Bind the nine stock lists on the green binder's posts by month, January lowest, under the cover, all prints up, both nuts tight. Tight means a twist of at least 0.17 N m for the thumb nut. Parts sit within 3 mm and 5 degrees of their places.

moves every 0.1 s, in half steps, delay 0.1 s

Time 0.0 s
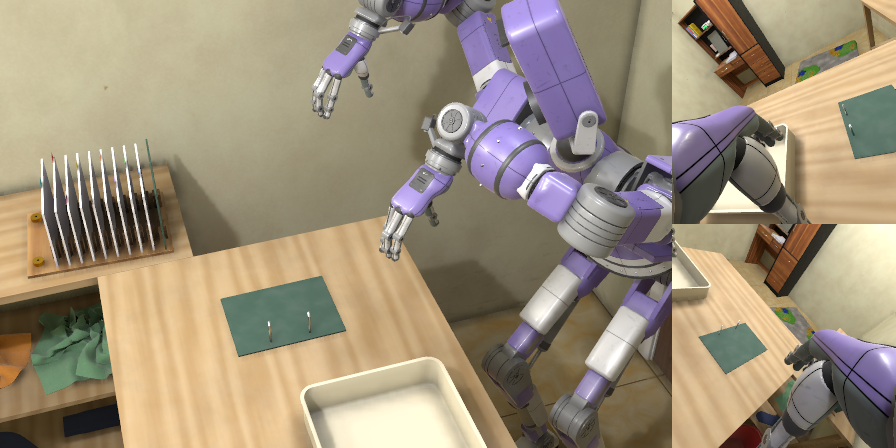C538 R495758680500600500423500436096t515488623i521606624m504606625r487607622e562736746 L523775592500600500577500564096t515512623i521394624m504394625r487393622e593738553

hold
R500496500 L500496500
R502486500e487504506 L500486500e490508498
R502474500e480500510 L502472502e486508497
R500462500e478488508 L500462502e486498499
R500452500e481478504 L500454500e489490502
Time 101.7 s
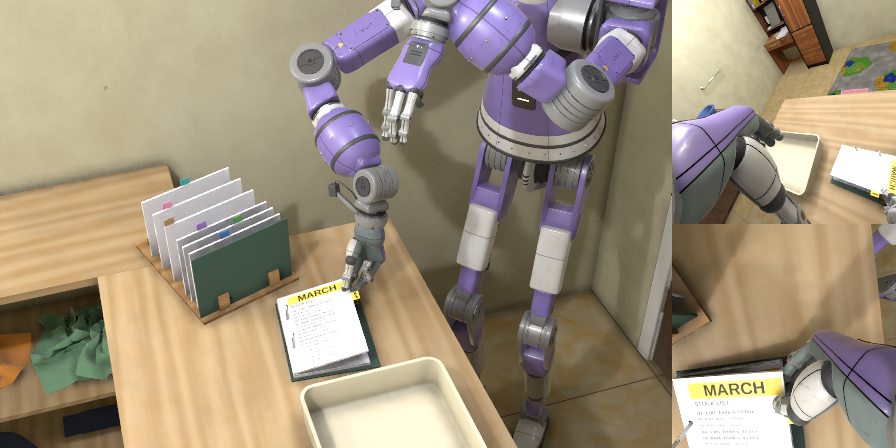C538 R494829620458558430530582549006t515538623i523558625m506560624r490543556e479749697 L520722606500600500548500588096t515512623i521394624m504394625r487393622e593713606

R524500543t499501500i500497499
R516498525
R506500509t500498501i500501501r500499503
R500502500t501496501i500503501r500498506
Rt501495501i500504501m500501501r500497507
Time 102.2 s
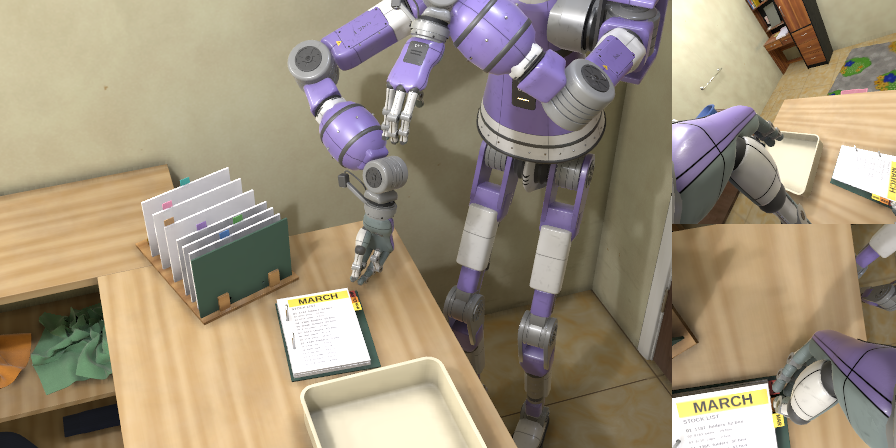C538 R497829626458558430530581550006t514538623i523557625m506560624r490542559e478750700 L520722606500600500548500588096t515512623i521394624m504394625r487393622e593713606

Rr500498506
Rt500498501r500499504e506522513
Rt500499501e514542525
Re517550530
Rr500500501e521548528
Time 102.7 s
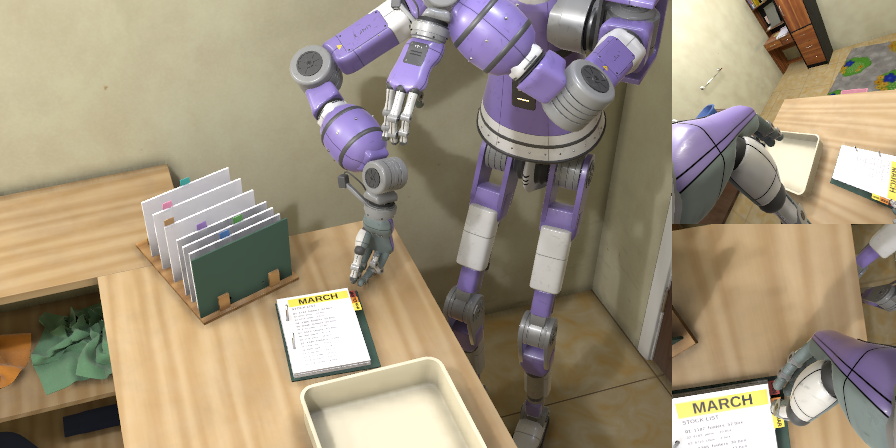C538 R497829625458558430530581550012t515534624i523560625m506561625r490540565e480756705 L520722606499600500548500588096t515512623i521394624m504394625r487393622e593713606

Re525550527
Re528548526
Re532552524
Re534550523
Re539550522
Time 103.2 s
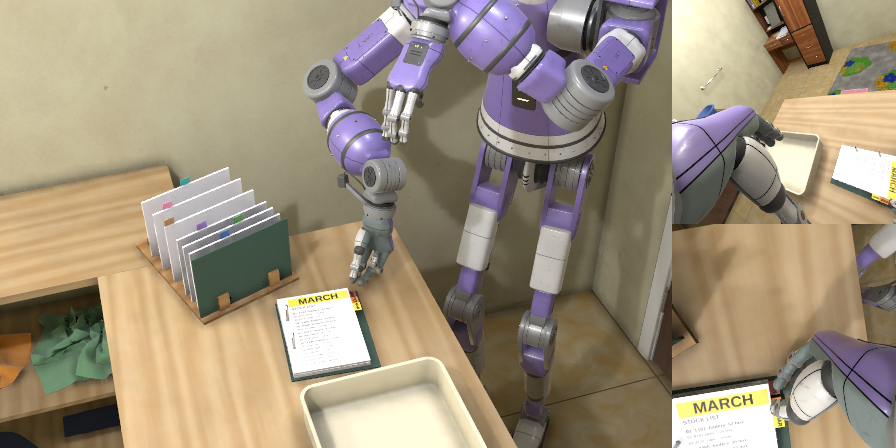C538 R497829625458559430530581550012t515534625i523560625m506561625r490540566e487769711 L520722606500600500548500588096t515512623i521394624m504394625r487393622e593713606

Re545550519
Re550550516
Re552548514
Re539534509
hold
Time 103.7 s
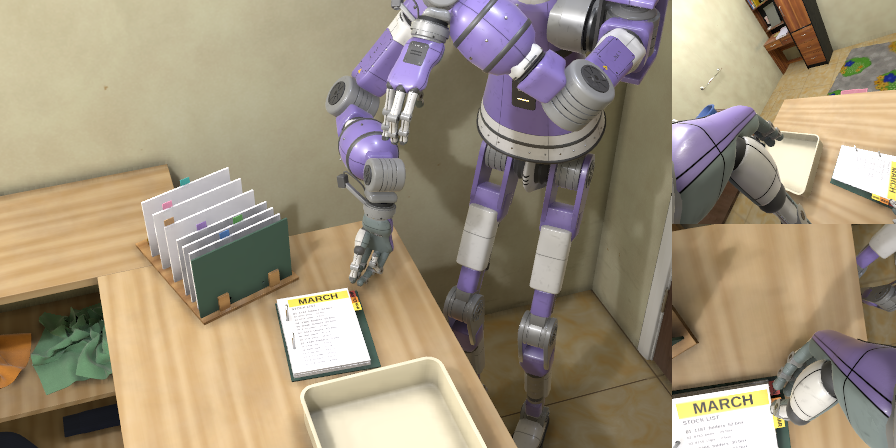C538 R497829626459559430530581550012t515534625i523560625m506561625r490540566e499781715 L520722606500600500548500588096t515512623i521394624m504394625r487393622e593713606

hold
hold
R506488513t500499500i501501501
R510476530503500496500
R510466553506500489500i500501500
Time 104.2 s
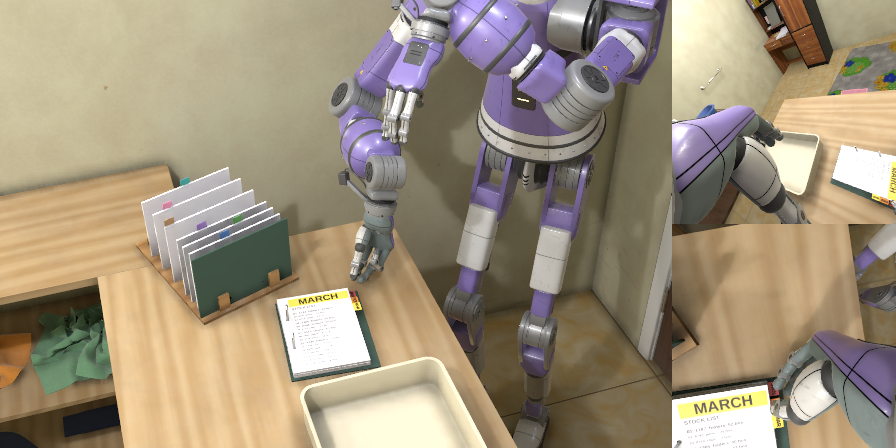C538 R498826628459559431531581550013t515533625i524561626m506561625r490540566e498781718 L520722606500600500548500588096t515512623i521394624m504394625r487393622e593713606

R503458572509500483500
R490452586513502476500e467466565
R475450589514508470500e465458567
R458450584515518466500e464452560
R446452569515530466500
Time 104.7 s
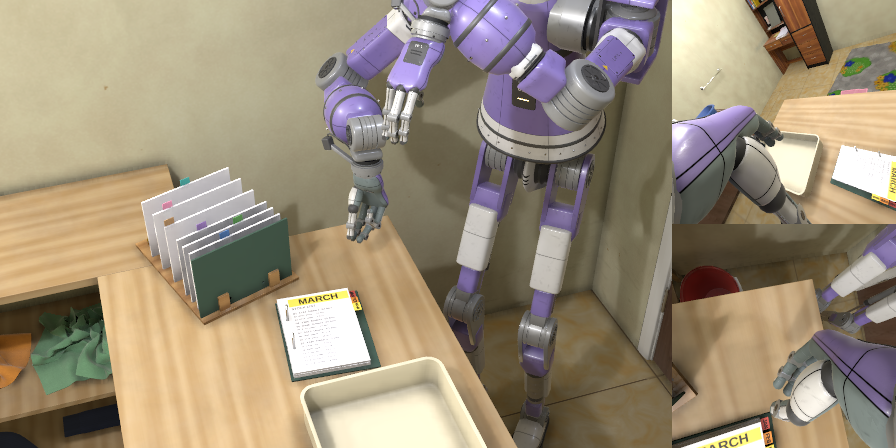C538 R494815650470574440551566556013t515533625i523561625m506561625r490540566e490771734 L520722606500600500548500588096t515512623i521394624m504394625r487393622e593713606

R438454549511542465500
R432456536509552465500
R428460523504558466500
R430464513502558468500
R430466503500558469500
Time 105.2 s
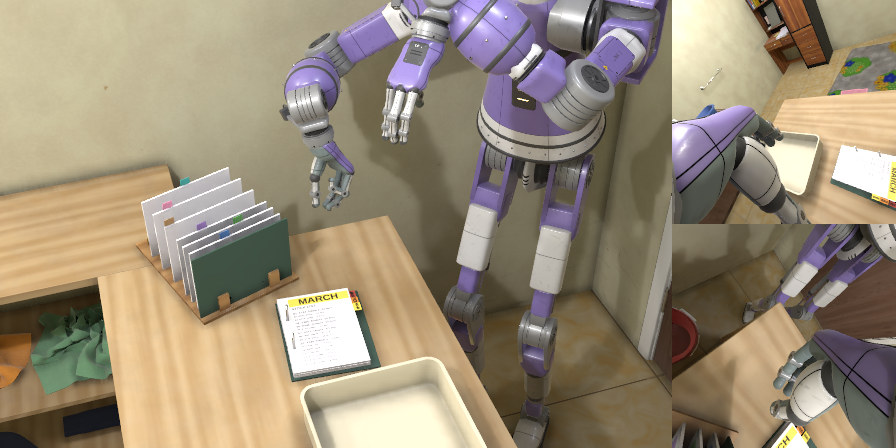C538 R477804659472587459587541526013t515533625i523561625m506561625r490540566e485764739 L520722606499600500548500588096t515512623i521394624m504394625r487393622e593713606

R428466494495560473500e496500487
R429468487492560476500e499504484
R432470481490560476500
R432470475488560479500
R431472468485560481500
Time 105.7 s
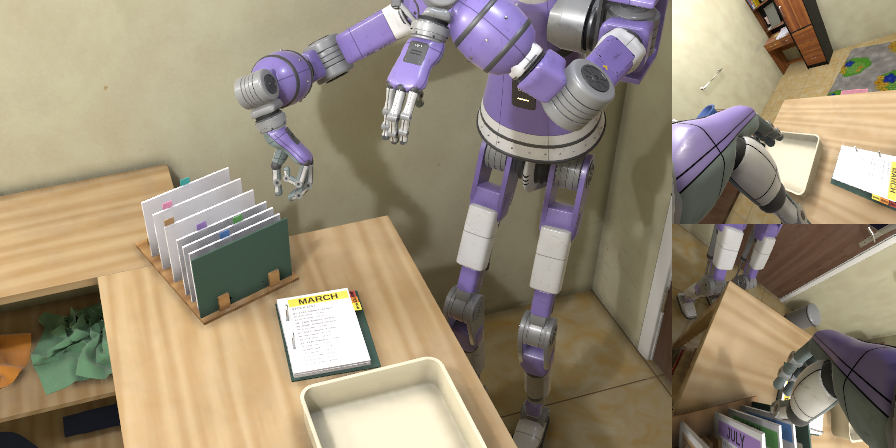C538 R459796656473591468594518472013t515533625i523561625m506561625r490540566e484764734 L520722606499600500548500588096t515512623i521394624m504394625r487393622e593713606

R432472461485560485500
R434474453484562487500
R443478448485558491500
R449482446489554494500
R462488452492540499500
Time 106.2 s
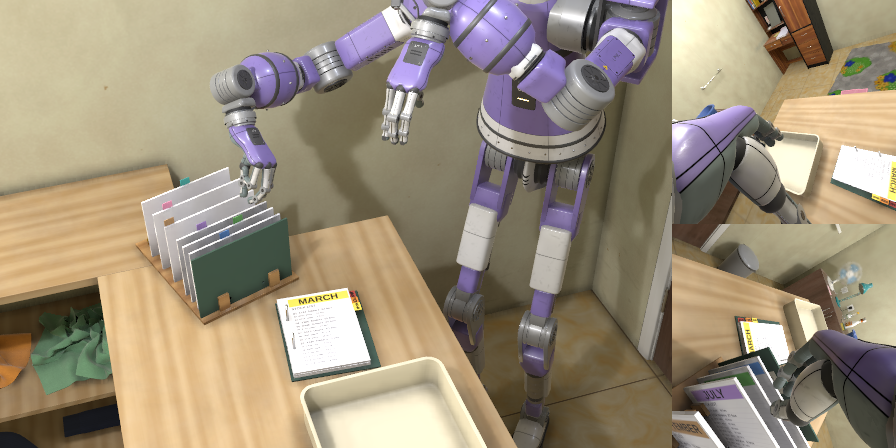C538 R442789644468591472568501426013t515533625i523561625m506561625r490540566e483765726 L520722606500600500548500588096t515512623i521394624m504394625r487393622e593713606

R474496465496526501500
R489500482500512502500
R497500493
hold
hold
